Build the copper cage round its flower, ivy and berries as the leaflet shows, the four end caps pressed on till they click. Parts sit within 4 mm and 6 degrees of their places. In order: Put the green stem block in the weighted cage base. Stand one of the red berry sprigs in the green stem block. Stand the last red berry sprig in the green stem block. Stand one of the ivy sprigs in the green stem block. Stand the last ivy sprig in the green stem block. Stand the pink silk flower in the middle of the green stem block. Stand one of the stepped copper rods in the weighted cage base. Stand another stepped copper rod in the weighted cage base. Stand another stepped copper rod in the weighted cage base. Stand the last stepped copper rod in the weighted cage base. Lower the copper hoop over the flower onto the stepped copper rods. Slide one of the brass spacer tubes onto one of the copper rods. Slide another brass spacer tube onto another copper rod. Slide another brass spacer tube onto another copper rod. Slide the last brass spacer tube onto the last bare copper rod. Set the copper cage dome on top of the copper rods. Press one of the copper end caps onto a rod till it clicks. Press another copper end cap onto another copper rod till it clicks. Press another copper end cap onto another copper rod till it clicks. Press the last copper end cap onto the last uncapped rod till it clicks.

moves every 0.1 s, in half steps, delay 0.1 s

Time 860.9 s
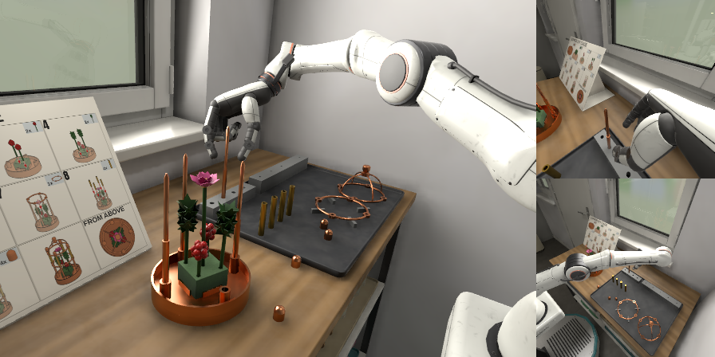C521 R484568465499587450400500502027t521533677i522600678m509562605r486558594l470555585e561510408

hold
hold
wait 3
R500498498
R497498496
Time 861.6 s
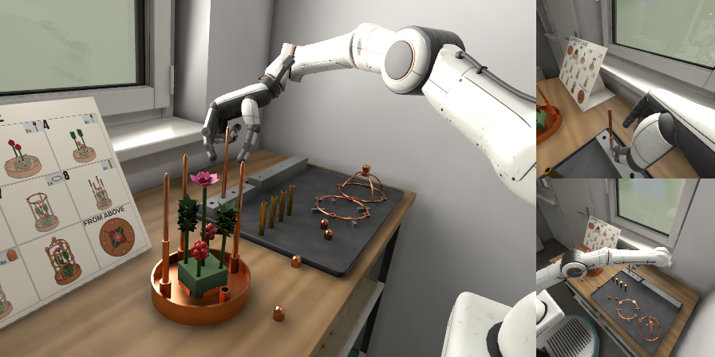C521 R484569464499587451400500503027t521533677i522600678m509562605r486558594l470555585e562505406

hold
hold
hold
R503498491t500506500i499496500
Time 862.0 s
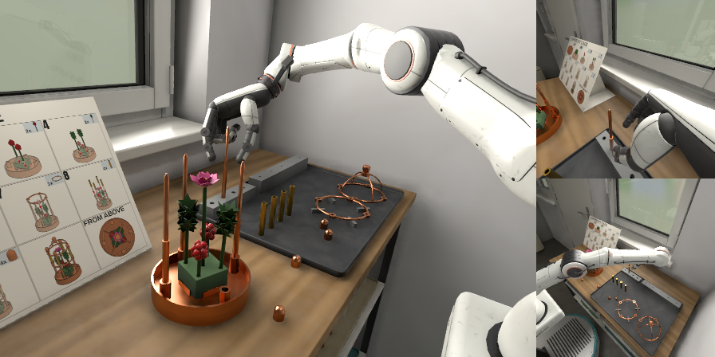C521 R483569463499587451400500503027t521533677i522600678m509562605r486558594l470555585e561505406

R504500483
R503500479i500495500
R501498482502500500500t500504500i500495500
R501498482t500504500i500495500
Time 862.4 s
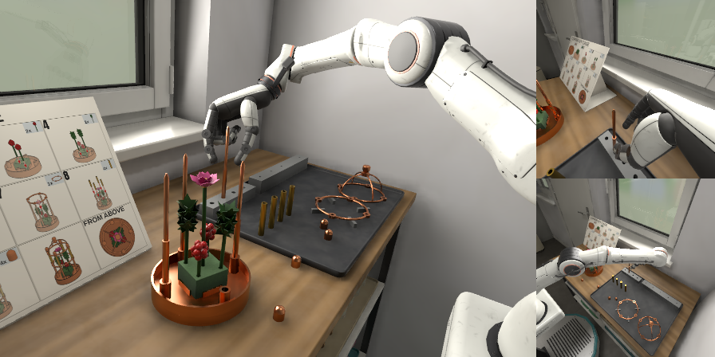C521 R484569461499587451400500503019t521538677i521597678m509562605r486558594l470555585e562501404

R501500482i500495500
R501502482t500504500i500495500
R501500482t500504500i500495500
Rt500504500i500494500
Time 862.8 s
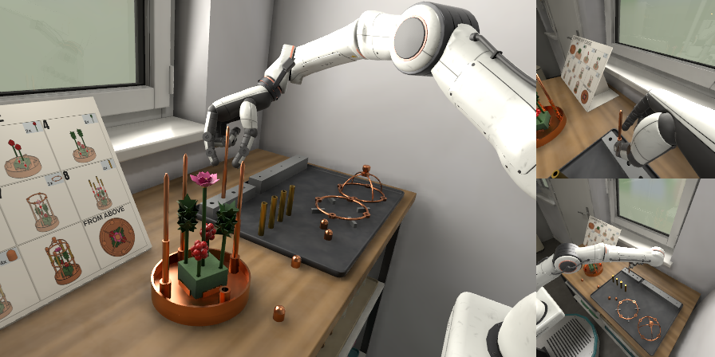C521 R484570457499587451400500503012t521542677i522591678m509562605r486558594l470555585e562497402

Rt500504500i501494500
Rt500504500i501494500
Rt500504500i501494500
Rt499504500i500494500
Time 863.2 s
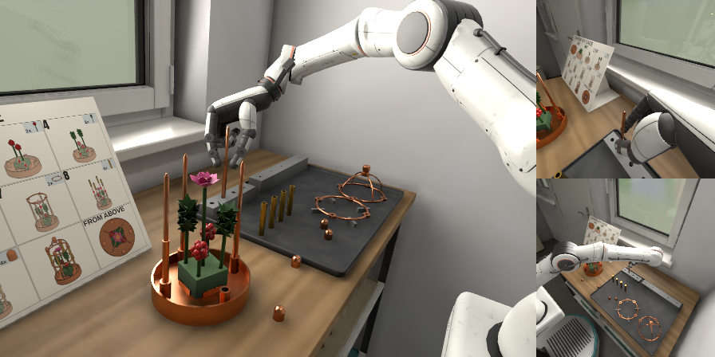C521 R483570456499587451400500503004t522548677i523584678m509562605r486558594l470555585e562495401

Rt499504500i500494500
Rt500504500i501494500
Rt500505500i501495500
Rt501504499i501494498r500500499l500500499
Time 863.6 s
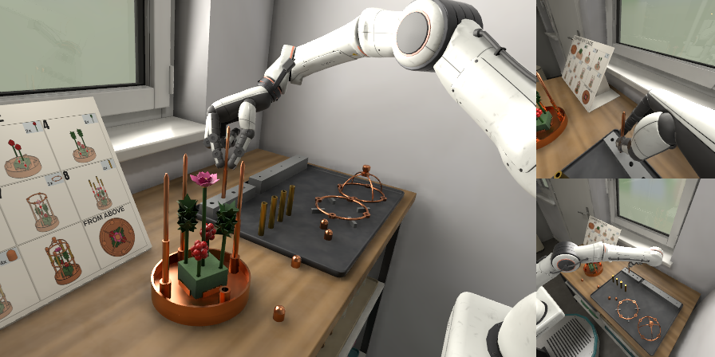C521 R484570456499587451400500503000t521552677i523577679m509562605r486558594l470555585e562495401

Rt501510496i502489495m500500496r500500496l500501497
Rt502516494i503484493l501501496
Rt502518494m500500495r500500496l501501496
Rt501518495i502484494m500500495r500500496l501501496
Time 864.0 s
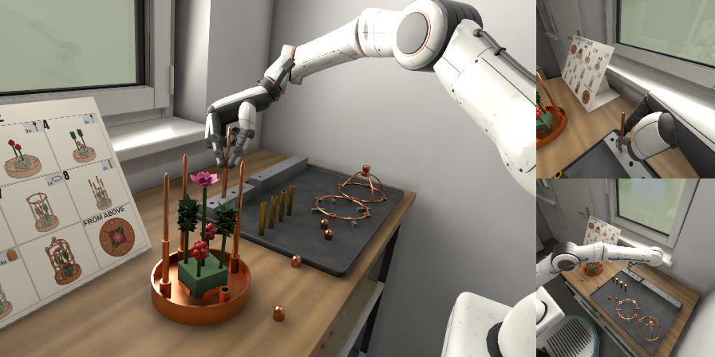C521 R484570456499587451400500503000t521552676i524575678m509562602r486558590l470556582e562495401

R502492498r500501496
R502482498t502516495i502483494m500500496r500501496l501501497
R500468498m500500496r500501496l500501497
R500456498
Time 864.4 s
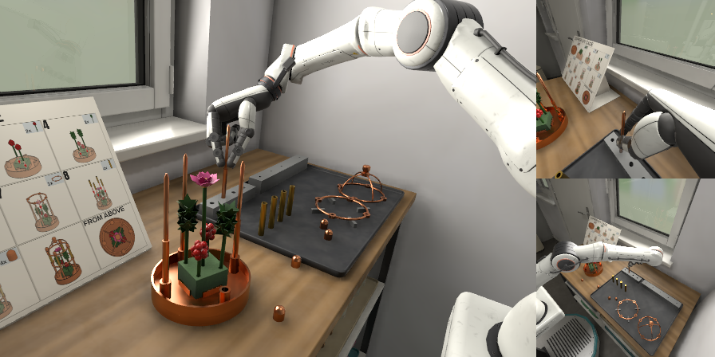C521 R484569456499587451400500503000t521554676i523576679m509562597r486558586l470557578e563495401

R500450498m500500496r500501496l500501497
R502456498m500501496l500501497
R502468498
Rm500501497r499502498
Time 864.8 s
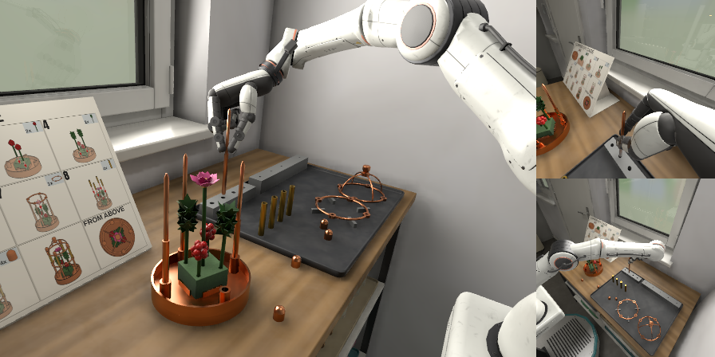C521 R484560456499587451400500503000t521554676i523576679m509562592r486559581l469559574e563493400

R500494498
hold
hold
R500490486499506496500
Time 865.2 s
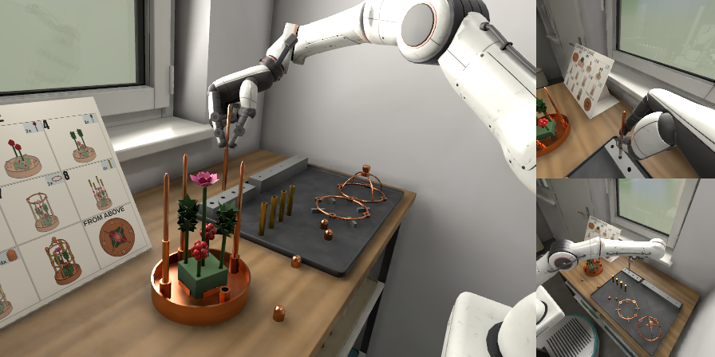C521 R483558456499587451400500503000t521554677i523576679m509564589r485561580l469559573e563493400

R498482474499514492500
R496472458498522486500
R495468450497528482500
R494464444499530482500
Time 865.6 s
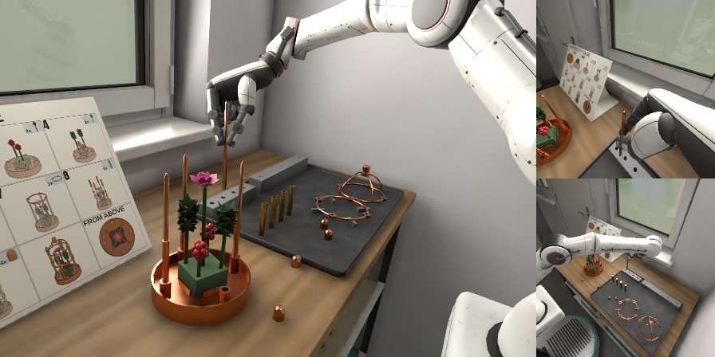C521 R483555451499586450401506512000t521554677i523576679m509563589r485561580l469559573e564485394

R496464444499532482500
R496464444499532482500
R495464442499532482500
R497466440500532484500
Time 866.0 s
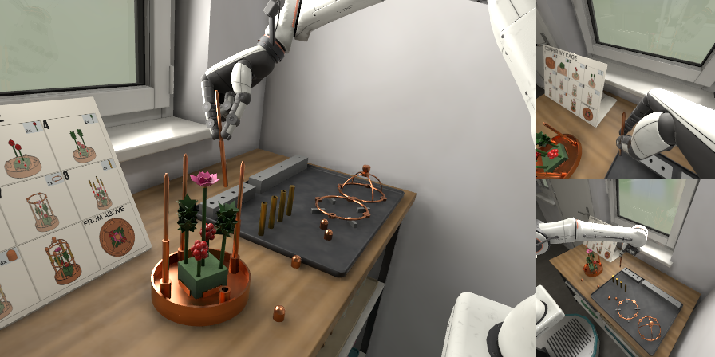C521 R481548439498585448408520535000t521554677i523576679m509563589r485561580l469559573e568470379

R499466439500532484500
R501468441502532484500
R499468441502534486500
R501468441500534488500
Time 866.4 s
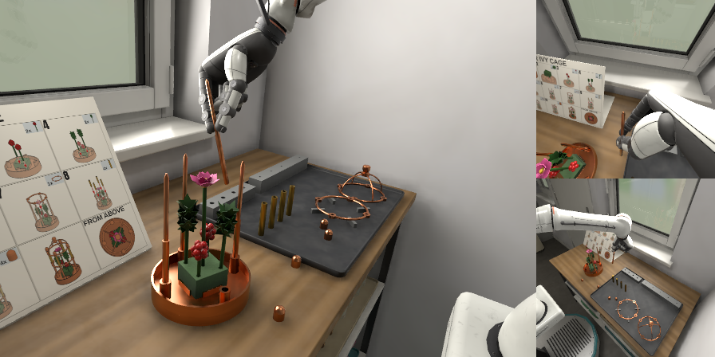C521 R480541427495585448423530557000t521554677i523576679m509563589r485561580l469559573e573460364

R503470441500532488500
R505472439502534488500
R505472439502534490500
R507472438502534490500
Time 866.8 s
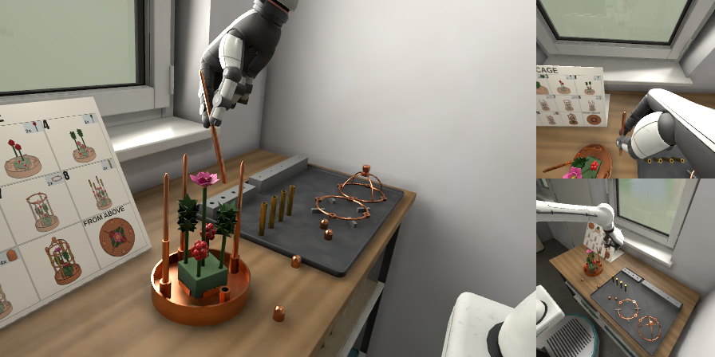C521 R480536414488586450444535575000t521554676i523576679m509563589r485561580l469559573e580454350

R511474442502534490500
R514476443503534491500
R518476445505536491500
R526480447507534491500
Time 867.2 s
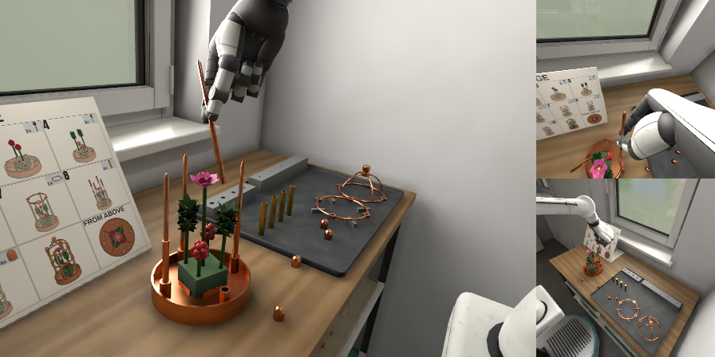C521 R481531402480588456468536588000t521554676i523576679m509563589r485561580l469559573e589452339

R533482449507534491500
R535486450507534491500
R531492453509534493500
R527500451509534495500
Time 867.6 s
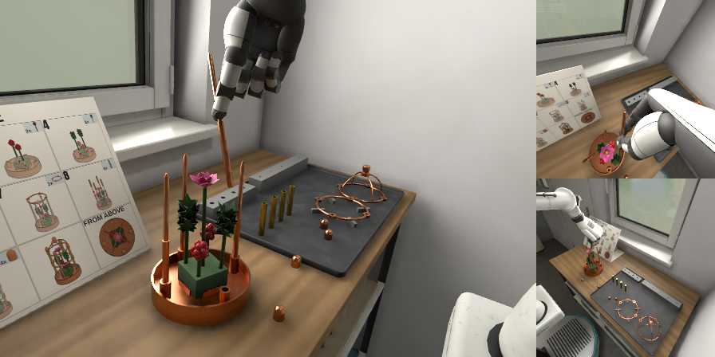C521 R486527391474591468495532595000t521554677i523576679m509563589r485561580l469559573e599451331

R523508452509534495500
R519516455510534497500
R514522459512532498500
R512528462512532498500
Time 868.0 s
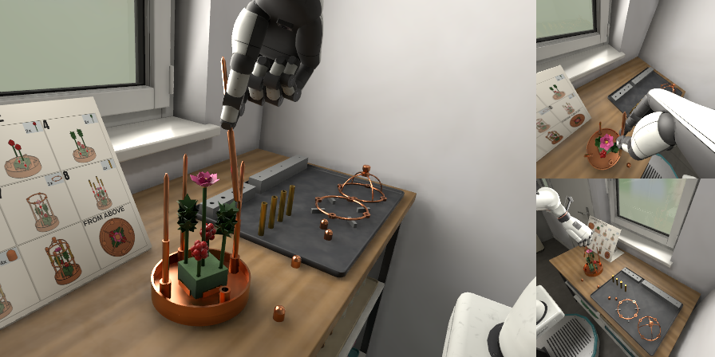C521 R491529382469593483521524595000t521554676i523576679m509563589r485561580l469559573e606452330

R509532464512534500500
R507534469514532502500
R508536471514532502500
R508536471515532504500
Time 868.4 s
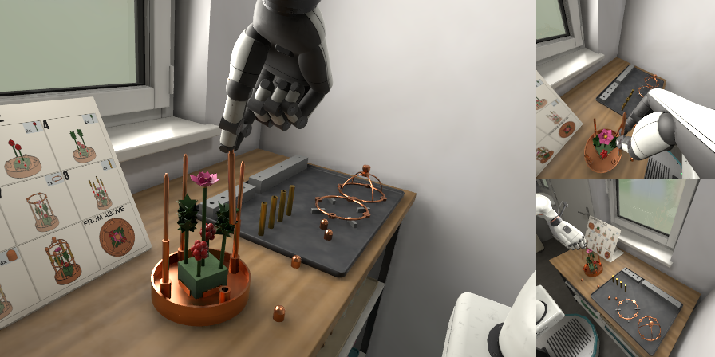C521 R492535375465594502543514589000t521554677i523576679m509563589r485561580l469559573e605451332

R506538471517532504500
R506542471517532504500
R506546473517530506500
R507550477515528506500
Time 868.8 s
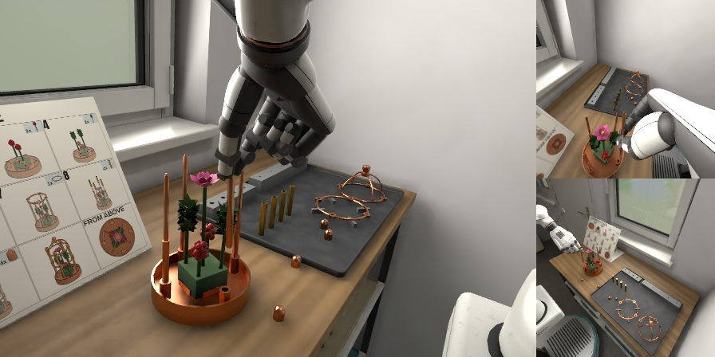C521 R493543370465591523563505577000t521554677i523576679m509563589r485561580l469559573e595451332

R507552479513526504500
R504550487509518503500
R503544493504508501500
R504526499
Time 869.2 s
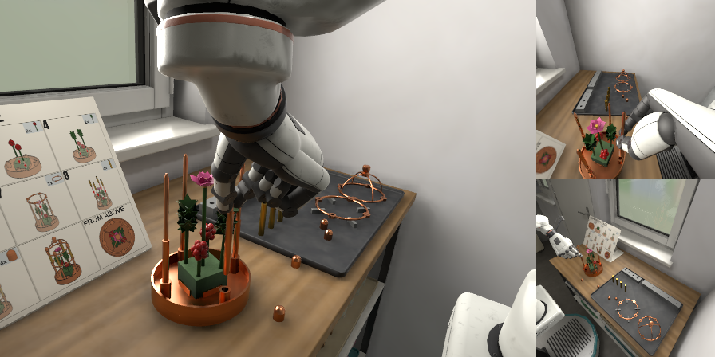C521 R494554366467586539577500564000t521554677i523576679m509563589r485561580l469559573e582452330

R504508501
hold
hold
hold
